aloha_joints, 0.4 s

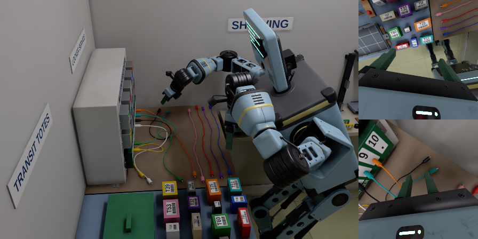R joints 121 68 -93 106 55 -83 84, 572 -459 116, 43 -38 -82, -68 -74 -1, 32. L joints 149 49 -76 117 127 -111 49, 356 214 334, 0 -1 -100, -48 -88 1, 110. Torso joints 379. Base. Camera 626 1227 1056, -6 -84 -53, -100 8 -1
[2.600, 0.856, -1.329, 2.049, 2.209, -1.932, 0.860, 1.00, 2.112, 1.179, -1.624, 1.853, 0.968, -1.452, 1.466, 0.29, 0.379, 0.000, 0.000, 0.000]

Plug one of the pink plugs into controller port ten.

[2.600, 0.856, -1.330, 2.049, 2.208, -1.932, 0.861, 1.00, 2.069, 1.231, -1.607, 1.991, 0.954, -1.669, 1.800, 0.29, 0.379, 0.000, 0.000, 0.000]
